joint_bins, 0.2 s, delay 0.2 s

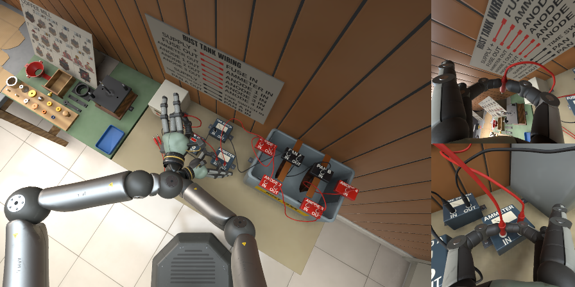R joints 48 3 -91 52 -2 -101 -143, 628 -153 829, 47 -79 -40, -85 -52 2, 5, tips 0 -13 128, 23 89 140, 0 9 130, -23 78 145. L joints 83 21 -90 106 -22 -77 134, 692 -43 1209, 97 -12 -21, -24 -38 -90, 5, tips 0 14 128, 23 -88 141, 0 -9 132, -23 -77 145. Torso joints 821. Base. Camera 386 -149 1969, 27 1 -96, 0 -100 -1

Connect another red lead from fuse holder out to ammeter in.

128 128 128 128 128 128 128 0 128 128 128 128 128 128 128 128 128 128 128 128 128 128 128 128 128 128 128 0 128 128 128 128 128 128 128 128 128 128 128 128 128 128 128 128
